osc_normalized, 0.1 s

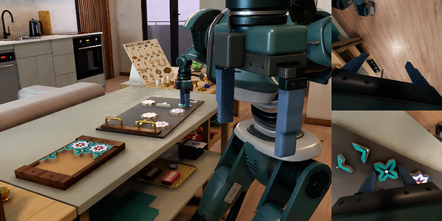R -62 -658 29, 0 0 -100, 12 99 0, 63. L 358 472 339, 0 0 -100, 0 100 0, 110. Base. Camera 589 792 479, -34 -89 -29, -93 36 -3

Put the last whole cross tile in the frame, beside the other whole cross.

[-0.001, 0.001, -0.003, 0.000, 0.000, 0.000, -0.14, 0.000, 0.000, 0.000, 0.000, 0.000, 0.000, -1.00, 0.000, 0.000, 0.000]
